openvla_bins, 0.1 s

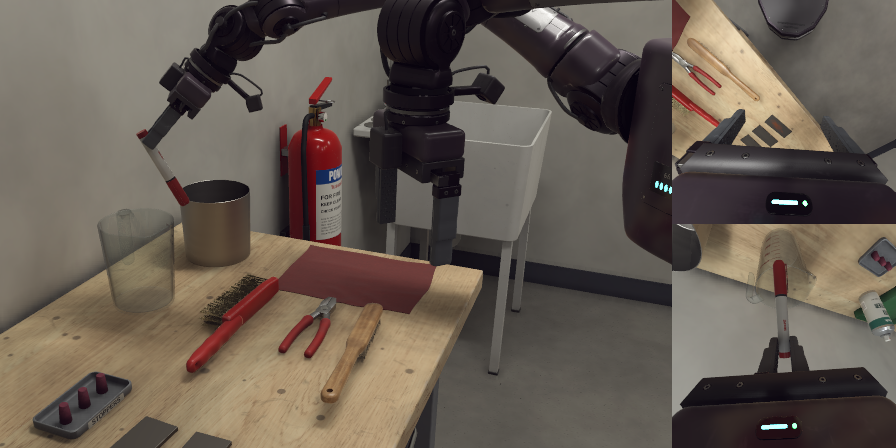R -285 -134 1120, -66 73 20, 14 38 -92, 15. L 80 8 761, -1 93 38, 39 35 -85, 110. Camera 582, 1 -93 -38

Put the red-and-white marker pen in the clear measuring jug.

118 130 125 127 122 135 0 128 128 128 128 128 128 255
